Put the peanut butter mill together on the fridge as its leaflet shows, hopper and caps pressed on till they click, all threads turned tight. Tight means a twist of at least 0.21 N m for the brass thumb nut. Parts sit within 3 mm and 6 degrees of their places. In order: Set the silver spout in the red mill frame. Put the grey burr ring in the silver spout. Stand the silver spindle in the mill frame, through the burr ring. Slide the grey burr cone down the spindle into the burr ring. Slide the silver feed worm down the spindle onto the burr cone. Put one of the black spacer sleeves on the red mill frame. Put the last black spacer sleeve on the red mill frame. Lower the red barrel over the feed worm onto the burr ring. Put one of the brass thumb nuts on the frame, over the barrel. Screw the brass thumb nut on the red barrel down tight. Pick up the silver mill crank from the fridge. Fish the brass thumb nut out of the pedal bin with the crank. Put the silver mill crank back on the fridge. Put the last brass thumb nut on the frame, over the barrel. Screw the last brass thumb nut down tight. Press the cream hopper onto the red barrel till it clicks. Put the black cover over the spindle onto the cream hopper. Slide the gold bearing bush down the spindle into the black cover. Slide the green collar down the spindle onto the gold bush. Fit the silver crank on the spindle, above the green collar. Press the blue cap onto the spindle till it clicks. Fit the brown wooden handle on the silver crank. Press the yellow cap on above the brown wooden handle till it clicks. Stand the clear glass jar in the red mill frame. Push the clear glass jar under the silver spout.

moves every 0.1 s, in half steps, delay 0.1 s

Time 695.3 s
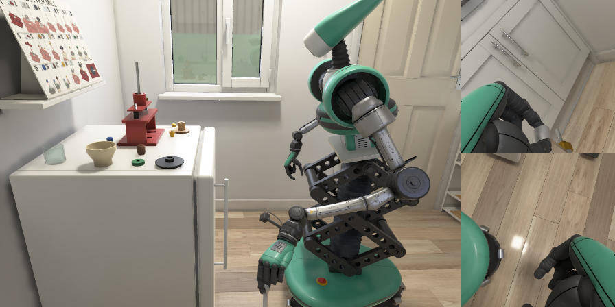C521 R594671634555578469420559506021t515522624i515572625m506544574r490540566l479539560e654568651 L524659416486594469565533569001t515464624i516440625m507455562r489457556l478458551e628595447

R427406502473484488500 L435408475498528497500e469450425
R430406502473484491500 L437404476496530495500
R433406499472484494500 L443402479496532495500
R434402501472484497500 L444398481496532495500
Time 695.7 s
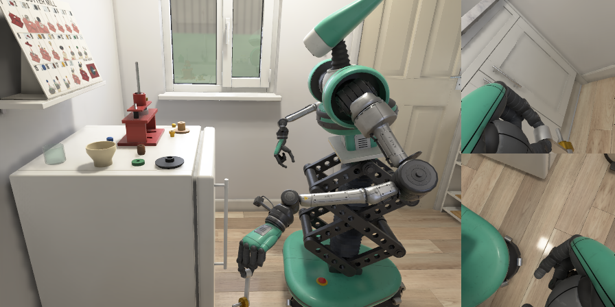C521 R580652634564568463424564486021t515522624i515572625m506544574r490540566l479539560e642566659 L511641412482594470579532553001t515464624i516440625m507455562r489457556l478458551e622584432

R437400501473486501500 L452396485496534495500
R442400500474486506500 L458394490496536495500e483418450
R446398499474486513500 L469394496498538497500e495422461
R452396500475488517500 L477394503496538498500t502490497i501510497e500430472
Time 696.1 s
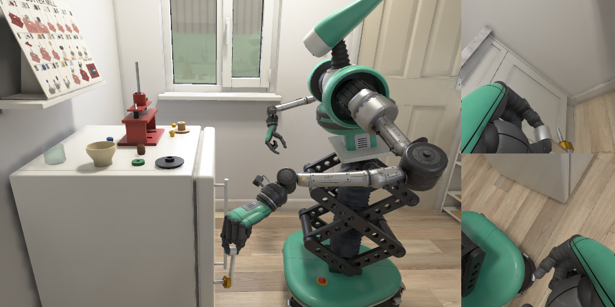C521 R568632634565563459424557467021t515522624i515572625m506544574r490540566l479539560e635564663 L502620410478594473590530531001t515464624i516440625m507455562r489457556l478458551e618569422

R458394498477492523500 L489400509496538498500e510446484
R461392495482494529500 L498400514499538498500e518472496
R464390490489498534500 L511406520500538500500e525500509
R469392486495500535500 L521412527500540500500e528512513
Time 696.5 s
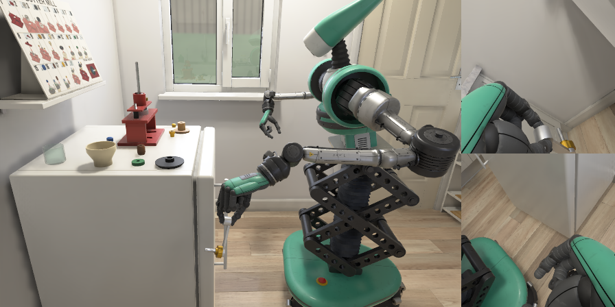C521 R560611633555570454417537457021t515522624i515572625m506544574r490540566l479539560e636567662 L500600413473594478595529506002t516464624i516440625m507455562r489457556l478458551e621562421

R469390481499504537500 L530414535501540502500e528506513
R471392477503508536500 L540418540503540500500e527500512
R473392473510512535500 L546424548504538499500e526504513
R471392470515514532500 L549428555506538498500
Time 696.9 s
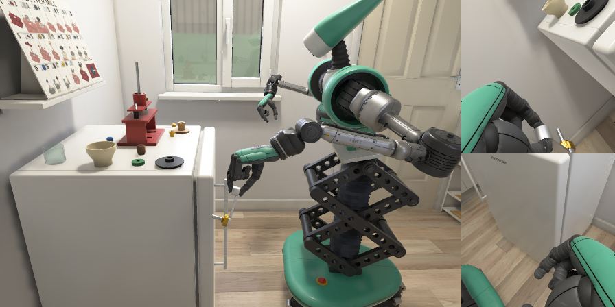C521 R553590628534582455409516462021t515522624i515572625m506544574r490540566l479539560e638571659 L507584421467594487593530480002t516464624i516440625m507455562r489457556l478458551e627563423

R467394465520516528500 L553434563509538498500
R465396462520516522500 L553438567510538497500
R463396460523518520500 L549442571513538494500
R462396459524518517500 L546444574515538493500
